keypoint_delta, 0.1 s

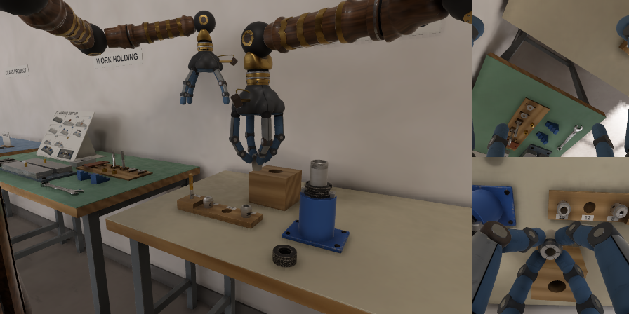R 54 149 704, 0 100 1, -27 -1 96, 24, tips 0 -22 178, 22 -1 178, 0 22 178, -22 0 178. L -115 7 1112, 0 100 0, 72 0 -70, 195, tips 0 110 179, 110 0 179, 0 -110 179, -110 0 179. Camera 336, 0 21 98, 100 1 0

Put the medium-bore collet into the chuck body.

R539475478496500513504500485t500519489i472502483m500470481r529498482 L500500500500500500500499500
